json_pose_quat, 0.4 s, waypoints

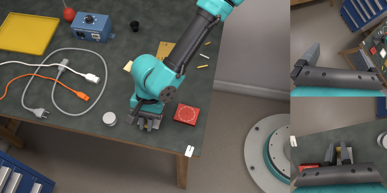R 757 -41 35, 21 37 -90, 87 -49 0, 14. L 407 326 223, 78 7 -62, 26 -94 22, 94. Camera 757 329 857, -2 -49 -87, -97 22 -11
{"right": {"position": [0.757, -0.041, 0.035], "rotation": [0.111, -0.842, -0.493, -0.191], "gripper": 0.014}, "left": {"position": [0.407, 0.326, 0.223], "rotation": [0.041, 0.885, 0.170, 0.432], "gripper": 0.094}}

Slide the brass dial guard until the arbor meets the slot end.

{"right": {"position": [0.754, -0.044, 0.033], "rotation": [0.112, -0.840, -0.496, -0.189]}}
